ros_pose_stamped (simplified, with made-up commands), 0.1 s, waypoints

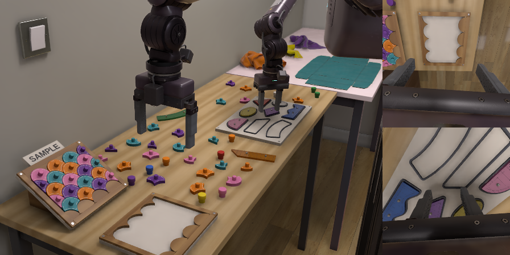R 270 -264 57, 0 0 -100, 89 45 0, 50. L 464 409 235, 0 0 -100, -93 36 0, 110. Base. Camera 251 1197 609, 18 -90 -40, -98 -20 1
right_pose: {position: {x: 0.2704, y: -0.2639, z: 0.0570}, orientation: {x: 0.524, y: 0.852, z: 0.001, w: 0.001}}
right_gripper: {position: 0.0499}
left_pose: {position: {x: 0.4638, y: 0.4091, z: 0.2352}, orientation: {x: 0.564, y: -0.826, z: 0.001, w: 0.001}}
left_gripper: {position: 0.1100}
base: {forward: 0.0000, left: 0.0000, turn_left: 0.000}

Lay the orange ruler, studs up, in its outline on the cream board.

right_pose: {position: {x: 0.2816, y: -0.1481, z: 0.0566}, orientation: {x: 0.334, y: 0.942, z: -0.001, w: 0.001}}
left_pose: {position: {x: 0.4632, y: 0.4085, z: 0.2358}, orientation: {x: 0.564, y: -0.825, z: 0.002, w: 0.003}}
base: {forward: -0.0005, left: -0.0008, turn_left: -0.001}
